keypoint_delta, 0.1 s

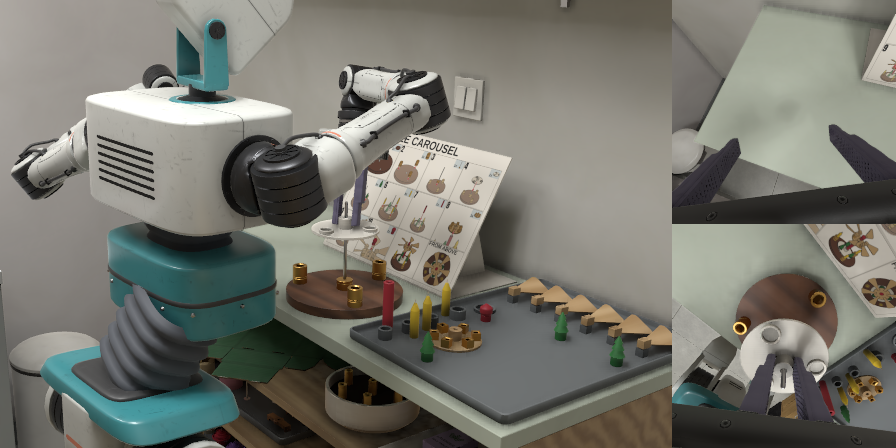R 28 461 1633, -8 96 -25, 95 -1 -30, 26. L -286 460 1931, 24 87 44, 88 0 -48, 128. Base. Camera 618, 1 28 96, 100 -2 0

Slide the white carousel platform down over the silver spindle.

R500534500505500498495500501 L500500500 B500500500
